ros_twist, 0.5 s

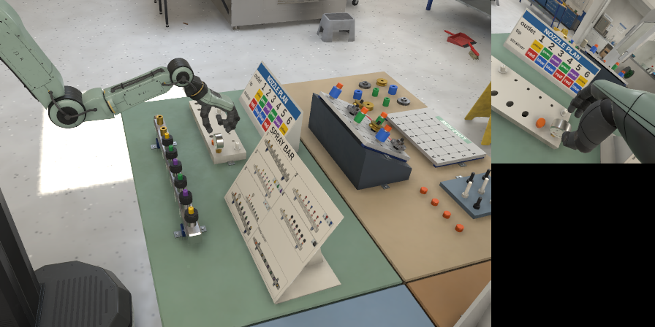R 682 80 134, 0 0 -100, 100 8 0, 42, tips 19 26 148, 31 86 150, 8 87 150, -13 48 79. Base. Camera 455 -1191 977, 20 77 -61, 97 -23 3

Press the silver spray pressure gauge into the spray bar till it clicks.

twist: {linear: {x: 0.001, y: -0.001, z: -0.036}, angular: {x: 0.00, y: 0.00, z: 0.00}}
gripper: {position: 0.042}
thumb: {thumb_x: 0.000, thumb_y: 0.000, thumb_z: 0.000}
index: {index_x: 0.000, index_y: 0.000, index_z: 0.000}
middle: {middle_x: 0.000, middle_y: 0.000, middle_z: 0.000}
ring: {ring_x: 0.000, ring_y: 0.000, ring_z: 0.000}
cmd_vel: {linear: {x: 0.000, y: 0.000}, angular: {z: 0.000}}
